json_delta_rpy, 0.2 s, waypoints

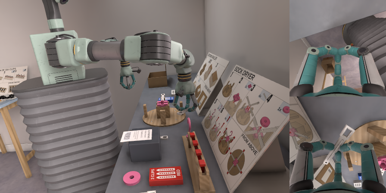R 527 -250 67, 1 0 -100, -34 94 0, 15, tips 0 -18 132, 11 8 131, -11 8 131. L 346 180 108, 0 0 -100, -16 -99 0, 0, tips 0 8 133, 7 -4 134, -7 -3 134. Base. Camera 138 -1005 431, 24 92 -31, 95 -29 -12

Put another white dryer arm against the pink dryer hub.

{"right": {"position": {"x": -51.3, "y": 28.6, "z": 38.0}, "rotation": {"roll": 0.1, "pitch": 0.4, "yaw": 25.9}, "grip": 0.01, "thumb": {"thumb_x": 0.0, "thumb_y": 4.0, "thumb_z": -1.7}, "index": {"index_x": -1.0, "index_y": -5.0, "index_z": -1.0}, "middle": {"middle_x": 1.1, "middle_y": -3.8, "middle_z": -2.0}}, "left": {"position": {"x": 0.0, "y": 0.0, "z": 0.2}, "rotation": {"roll": 0.3, "pitch": 0.2, "yaw": 0.0}, "thumb": {"thumb_x": 0.0, "thumb_y": -3.8, "thumb_z": -2.0}, "index": {"index_x": -4.7, "index_y": 2.8, "index_z": -3.2}, "middle": {"middle_x": 5.0, "middle_y": 2.5, "middle_z": -2.5}}, "base": {"forward": -0.3, "left": 0.3, "turn_left": 0.0}}
